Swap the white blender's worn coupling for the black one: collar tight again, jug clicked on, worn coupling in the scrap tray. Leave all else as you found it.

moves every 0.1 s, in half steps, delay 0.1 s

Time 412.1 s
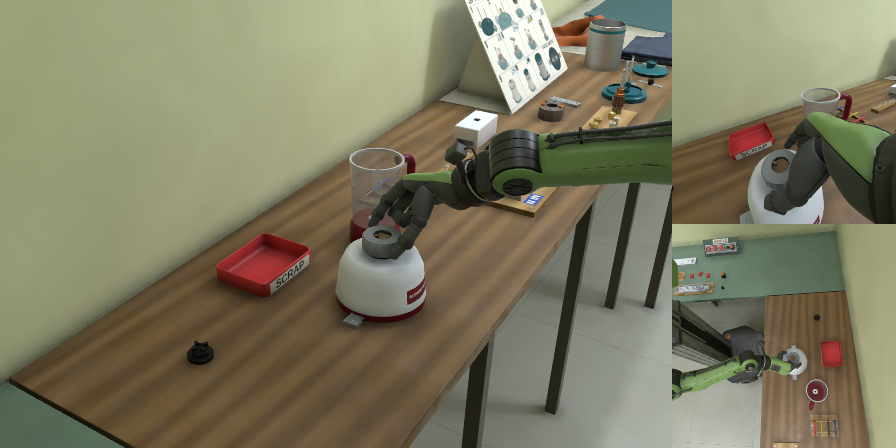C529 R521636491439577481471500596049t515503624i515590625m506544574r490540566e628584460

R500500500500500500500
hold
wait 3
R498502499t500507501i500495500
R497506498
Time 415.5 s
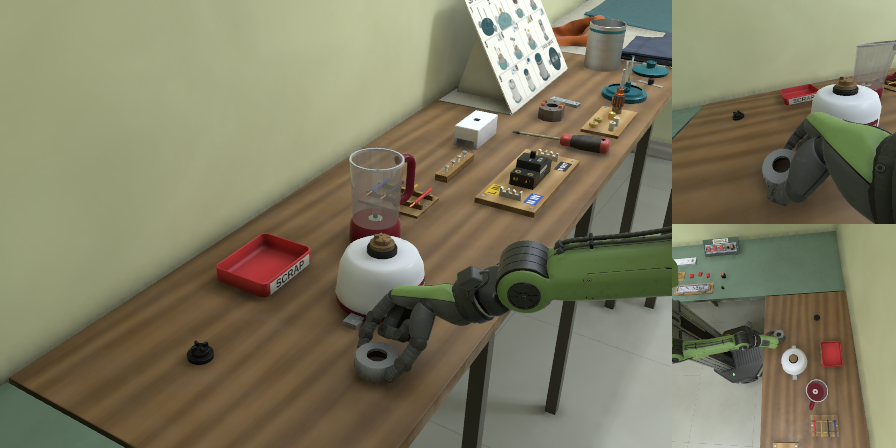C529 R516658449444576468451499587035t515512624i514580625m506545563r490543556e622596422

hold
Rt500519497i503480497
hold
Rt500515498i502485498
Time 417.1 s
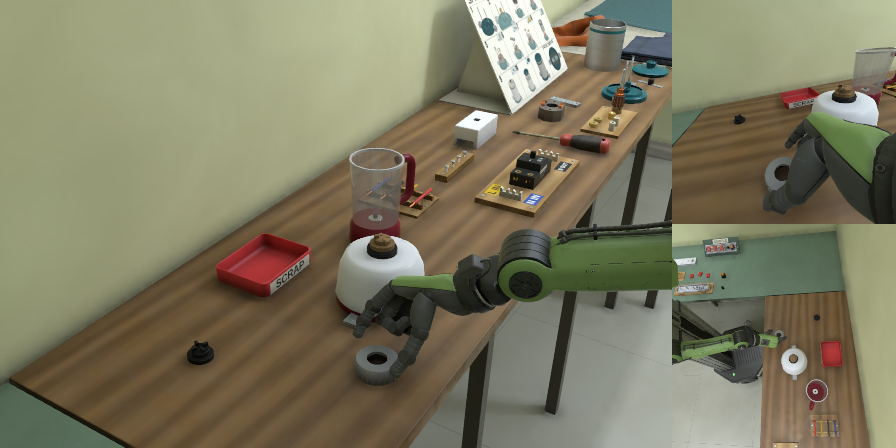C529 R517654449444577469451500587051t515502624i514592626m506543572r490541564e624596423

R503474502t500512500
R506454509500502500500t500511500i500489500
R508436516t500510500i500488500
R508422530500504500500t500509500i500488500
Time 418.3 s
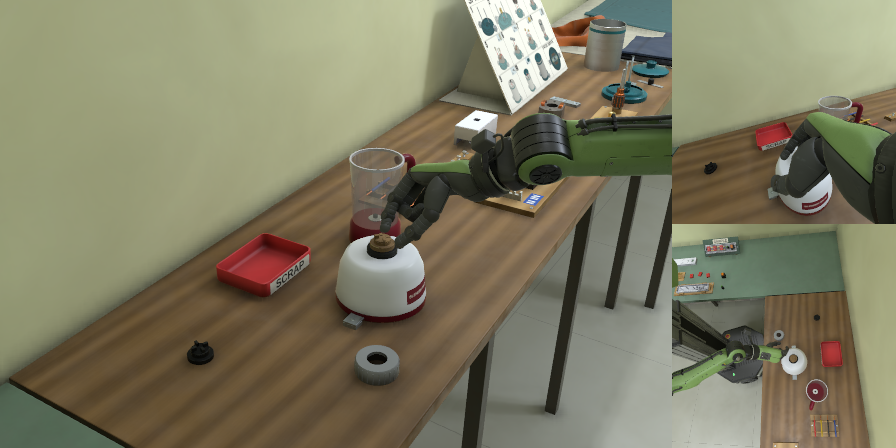C529 R523625475440576475459497591015t515525624i516567625m506544574r490540566e636580460

R507512559502504501500t500498501i500503501m500500502r500500501
R504512540i499503500m500500501
R501508526502502501500
hold
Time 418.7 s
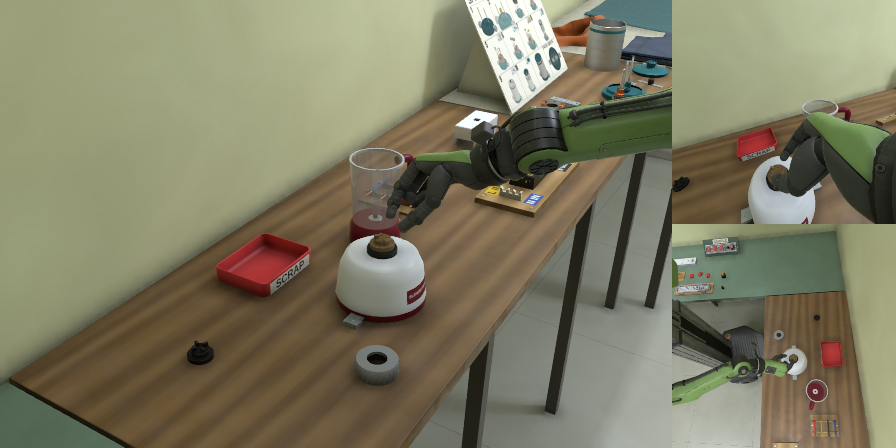C529 R525628491439576478462496592013t515527624i516566625m506543574r490540566e635573469

hold
R498500499
R500500500
hold
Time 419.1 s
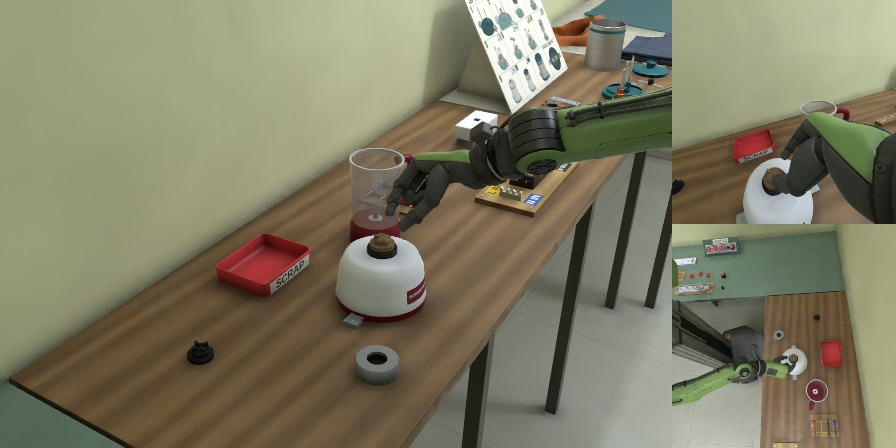C529 R525629493439576479462496592014t515526624i515568625m506544574r490540566e635573470

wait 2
R491510496500504500500
R481520492501506498500
R477528491
R480530493500502500500
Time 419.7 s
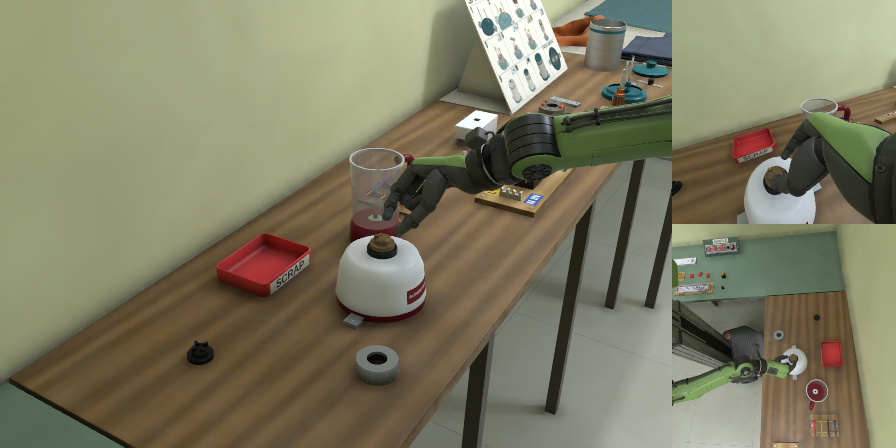C529 R524631492439577480464496593014t515526624i515568625m506544574r490540566e633577466

R486526495
R495520496
R500510500
hold
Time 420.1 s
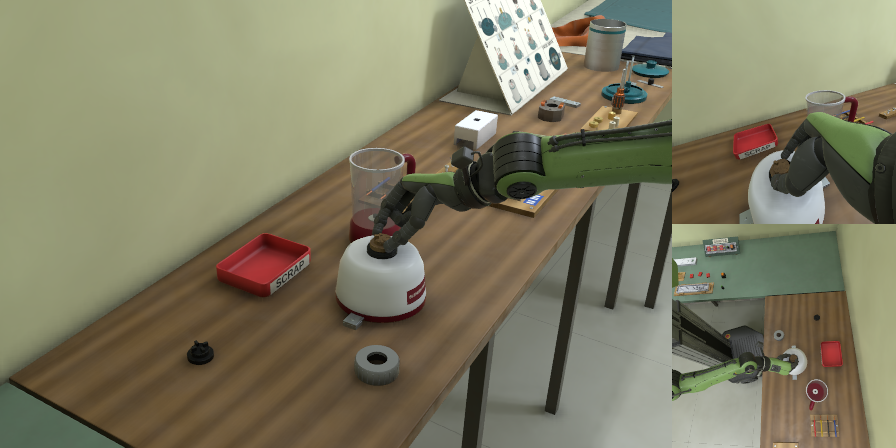C529 R521636491439576480465496594014t515526624i515568625m506544574r490540566e629583460

hold
Rt499500500
Rt499501500i500497501
Ri500496500
R499502502i500495500
Ri500497500
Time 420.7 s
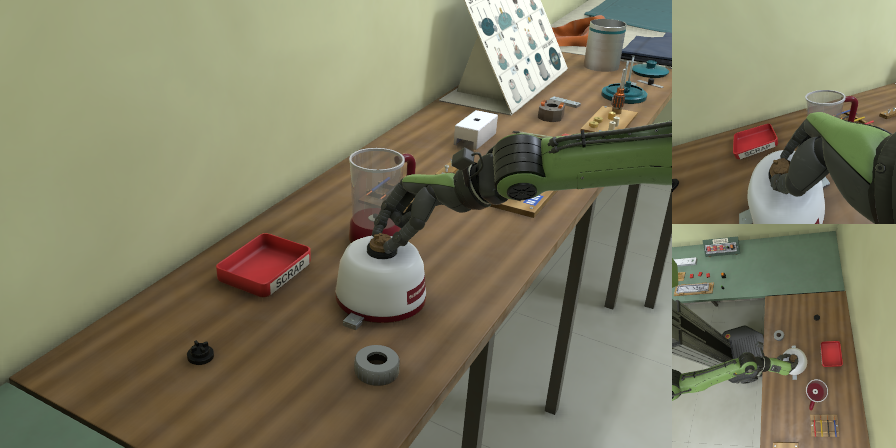C529 R521636491438576481465496594014t515526625i515567626m506544574r490540566e629583460

R500504500t500506499i501494499m500500499r500500499
Rt500510498i501492498m500500497r500500497
R500504500500502497500
R500502500i501492498m500500497r500500497
R501498498i501492498m500500497r500500497
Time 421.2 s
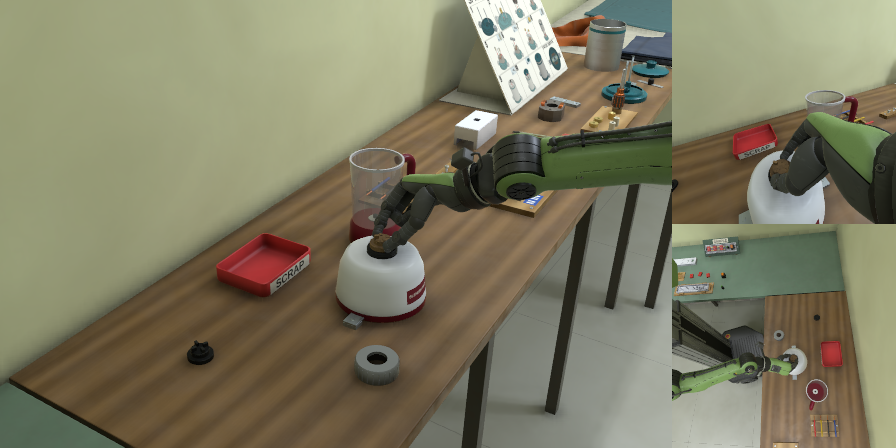C529 R521636491439577481465496594012t516527625i515565626m507544572r490541563e629583460

R500498500500500500500m500500497
R500496500m500500497r500500497
Rt499504499i500494499m500500497r500501498
Ri500495499
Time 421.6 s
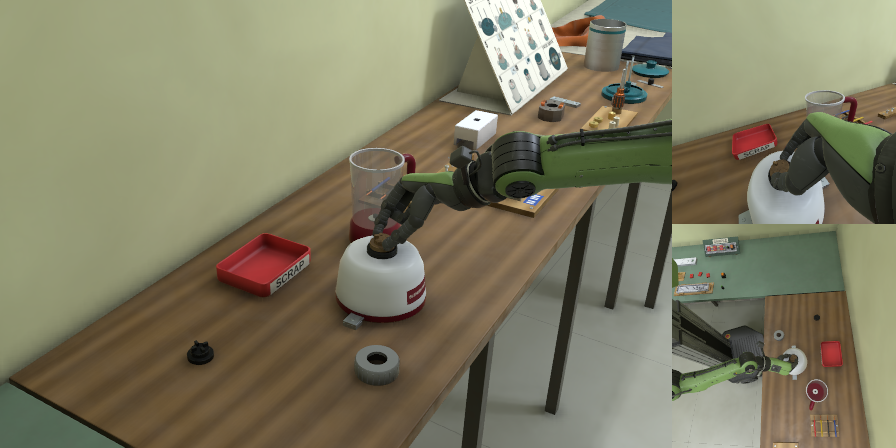C529 R521636491439577481466496594010t516529624i515564626m507544569r490541560e629583461

Rm500500499r500501500
Rt501504499r500500501
Rm500500501
R500496500
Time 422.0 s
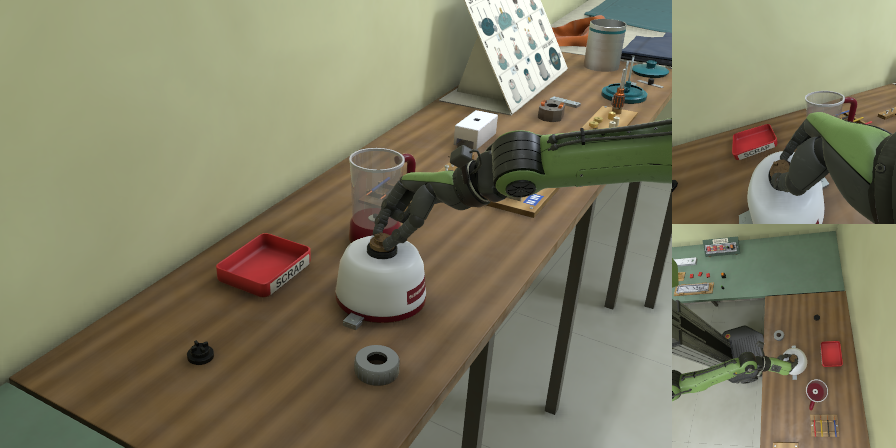C529 R521636491439577481466496594011t515528624i515564626m507544567r490542559e629583461

R499492502
R499486502
R502482501
R508474503
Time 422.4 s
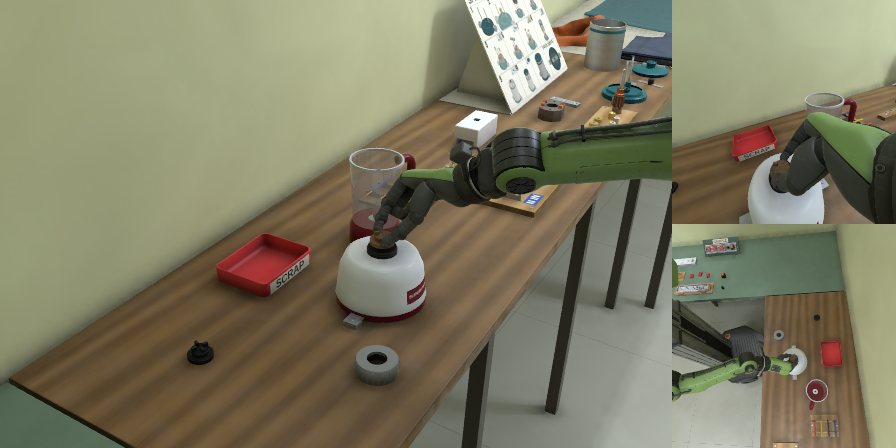C529 R521635491439577481466496594011t516528624i515564626m507544568r490541560e629582462

R516468504500498500500
R533470512502490501500
R546478516500482500500
R539488514499482502500
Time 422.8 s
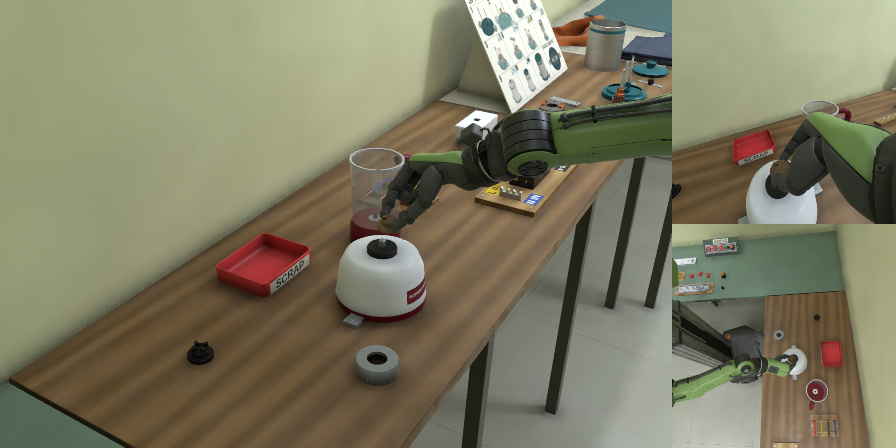C529 R524628493439577480463495593011t516528624i515564626m507544568r490541560e634574469

R523494509497488500500
R508498503500494500500
R501498498
hold
